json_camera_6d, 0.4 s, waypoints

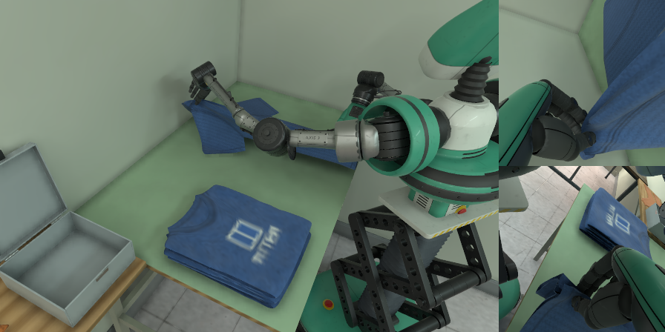R 327 -64 1120, -7 77 64, -51 52 -69, 1, tips 15 42 122, 16 59 125, 4 57 125, -13 54 122, -28 54 109. L -193 -247 1287, -50 51 70, -36 61 -71, 1, tips 18 -38 125, 21 -56 126, 4 -51 127, -12 -47 122, -28 -49 109. Base. Camera 792, 8 -77 -63
{"right": {"position": [0.327, -0.064, 1.120], "rotation": [0.859, 0.371, -0.354, -0.508, 0.521, -0.686], "gripper": 0.001, "thumb": [0.015, 0.042, 0.122], "index": [0.016, 0.059, 0.125], "middle": [0.004, 0.057, 0.125], "ring": [-0.013, 0.054, 0.122], "little": [-0.028, 0.054, 0.109]}, "left": {"position": [-0.193, -0.247, 1.287], "rotation": [0.785, 0.608, 0.121, -0.360, 0.607, -0.709], "gripper": 0.001, "thumb": [0.018, -0.038, 0.125], "index": [0.021, -0.056, 0.126], "middle": [0.004, -0.051, 0.127], "ring": [-0.012, -0.047, 0.122], "little": [-0.028, -0.049, 0.109]}, "base": [0.000, 0.000, 0.000]}

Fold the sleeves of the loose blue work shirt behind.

{"right": {"position": [0.336, -0.096, 1.107], "rotation": [0.850, 0.379, -0.366, -0.523, 0.515, -0.680], "gripper": 0.000, "thumb": [0.021, 0.074, 0.104], "index": [0.020, 0.039, 0.116], "middle": [0.005, 0.047, 0.120], "ring": [-0.012, 0.052, 0.122], "little": [-0.028, 0.054, 0.109]}, "left": {"position": [-0.185, -0.280, 1.275], "rotation": [0.782, 0.607, 0.142, -0.347, 0.613, -0.710], "gripper": 0.000, "thumb": [0.017, -0.058, 0.117], "index": [0.020, -0.043, 0.121], "middle": [0.004, -0.043, 0.123], "ring": [-0.012, -0.047, 0.122], "little": [-0.028, -0.049, 0.109]}, "base": [0.000, 0.000, 0.000]}
